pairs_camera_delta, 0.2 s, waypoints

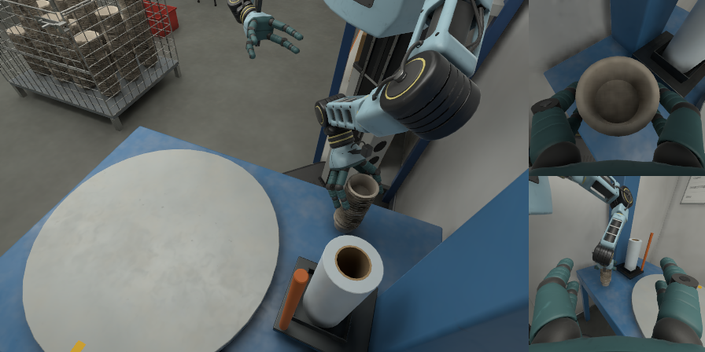R 29 -339 732, 44 75 -50, -89 27 -38, 112, tips 19 -66 131, 19 66 131, -19 66 131, -19 -66 131. L 233 50 706, 32 94 12, -89 34 -30, 87, tips 19 52 131, 19 -52 131, -19 -52 131, -19 52 131. Camera 694, 2 -62 -78

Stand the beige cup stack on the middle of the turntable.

R: position x=+0 y=+0 z=+0 rotation rx=+0.0 ry=-0.1 rz=+0.0 | L: position x=+0 y=+3 z=+0 grip=+1 thumb thumb_x=+0 thumb_y=+0 thumb_z=+0 index index_x=+0 index_y=+0 index_z=+0 middle middle_x=+0 middle_y=+0 middle_z=+0 ring ring_x=+0 ring_y=+0 ring_z=+0
